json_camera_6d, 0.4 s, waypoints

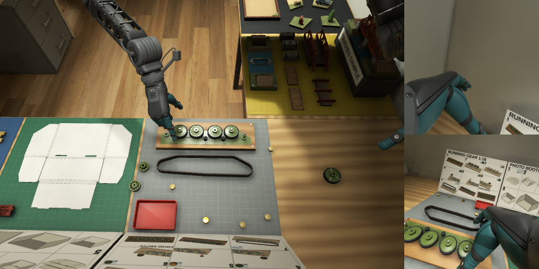R -77 -39 799, 39 51 77, -12 85 -51, 70, tips 15 -12 123, 15 104 124, 7 44 74, -10 40 66. L 343 48 402, -50 83 25, -65 -56 52, 96, tips 15 12 123, 21 -106 124, 4 -106 125, -13 -107 122. Base. Camera 748, -2 -52 -86
{"right": {"position": [-0.077, -0.039, 0.799], "rotation": [0.911, -0.108, -0.398, -0.119, 0.855, -0.505], "gripper": 0.070, "thumb": [0.015, -0.012, 0.123], "index": [0.015, 0.104, 0.124], "middle": [0.007, 0.044, 0.074], "ring": [-0.010, 0.040, 0.066]}, "left": {"position": [0.343, 0.048, 0.402], "rotation": [-0.573, -0.101, -0.813, -0.646, -0.555, 0.525], "gripper": 0.096, "thumb": [0.015, 0.012, 0.123], "index": [0.021, -0.106, 0.124], "middle": [0.004, -0.106, 0.125], "ring": [-0.013, -0.107, 0.122]}, "base": [0.000, 0.000, 0.000]}

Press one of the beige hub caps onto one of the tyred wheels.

{"right": {"position": [-0.063, -0.025, 0.791], "rotation": [0.921, -0.122, -0.371, -0.093, 0.854, -0.512], "gripper": 0.053, "thumb": [0.015, 0.003, 0.123], "index": [0.014, 0.093, 0.125], "middle": [0.007, 0.044, 0.073], "ring": [-0.010, 0.040, 0.066]}, "left": {"position": [0.343, 0.048, 0.402], "rotation": [-0.573, -0.101, -0.813, -0.645, -0.555, 0.525], "gripper": 0.096, "thumb": [0.015, 0.012, 0.123], "index": [0.021, -0.106, 0.124], "middle": [0.004, -0.106, 0.125], "ring": [-0.013, -0.107, 0.122]}, "base": [0.000, 0.000, 0.000]}
